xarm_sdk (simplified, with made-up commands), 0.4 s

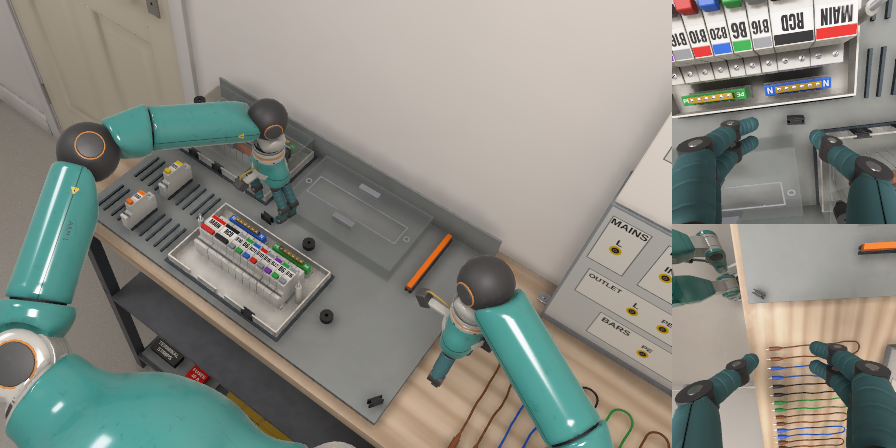R 344 -337 203, 1 0 -100, 96 -28 1, 55, tips 0 -37 146, 12 36 147, -12 36 147. L 599 81 90, -1 0 -100, 45 90 0, 56, tips 0 37 145, 12 -36 146, -12 -36 147. Base. Camera -137 -274 1126, 57 17 -80, 35 -93 6
right.set_servo_cartesian([344.2, -337.1, 202.7, 179.5, -0.1, 73.9])
right.set_gripper_position(372)
right.move_thumb(0.0, -36.6, 145.5)
right.move_index(11.5, 35.8, 146.7)
right.move_middle(-11.5, 35.7, 146.8)
left.set_servo_cartesian([599.1, 81.3, 90.4, -179.7, -0.4, 153.5])
left.set_gripper_position(375)
left.move_thumb(0.0, 36.8, 145.3)
left.move_index(11.5, -35.6, 146.4)
left.move_middle(-11.5, -36.2, 146.9)
base.move(0.0, 0.0, 0.0)

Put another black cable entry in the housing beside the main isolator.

right.set_servo_cartesian([344.3, -336.9, 202.7, 179.5, -0.1, 73.9])
right.set_gripper_position(376)
right.move_thumb(0.0, -36.0, 145.1)
right.move_index(11.5, 36.1, 146.7)
right.move_middle(-11.5, 36.0, 146.8)
left.set_servo_cartesian([617.5, 95.6, 52.9, -179.9, 0.0, 159.9])
left.move_thumb(0.0, 37.2, 145.6)
left.move_index(11.5, -35.9, 146.4)
left.move_middle(-11.5, -35.4, 146.9)
base.move(-0.1, 0.0, 0.0)
